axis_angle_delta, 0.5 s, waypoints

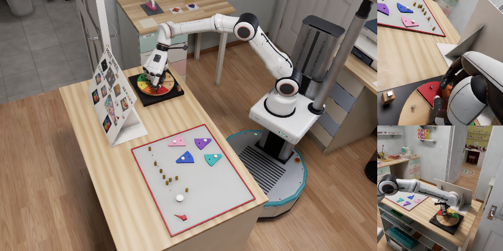R 426 -549 63, 4 1 -100, 95 31 4, 12, tips 23 42 155, 25 88 156, 9 62 92, -14 60 81, -31 59 73. Base. Camera 1360 394 1267, -52 -40 -75, -65 75 5

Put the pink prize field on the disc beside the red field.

position: 11.4 16.6 0.4; rotation: -0.02 0.01 1.00 29.8; gripper: 2.0; thumb: 0.1 -0.5 0.0; index: -0.1 0.6 0.0; middle: 0.0 0.0 1.3; ring: 0.0 -0.3 1.3; little: 0.2 -0.3 1.1
base: 0.0 0.0 0.0
